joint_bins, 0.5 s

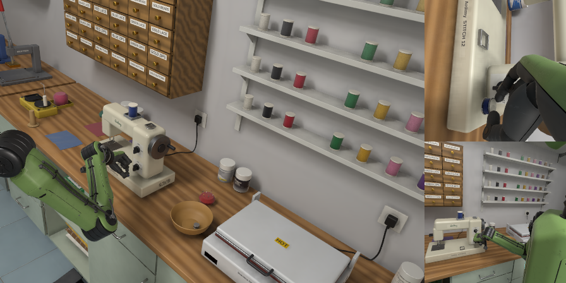R joints 1 39 121 -84 -4, 468 -420 122, 1 -66 -75, 100 5 -2, 8, tips 18 30 107, 18 62 108, 6 44 68, -10 42 60. Torso joints 763. Camera -728 -587 984, 86 -12 -49, -6 -99 13

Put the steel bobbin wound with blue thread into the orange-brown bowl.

112 168 114 99 192 13 128 127 128 127 129 128 128 129 127 128 128 128 128
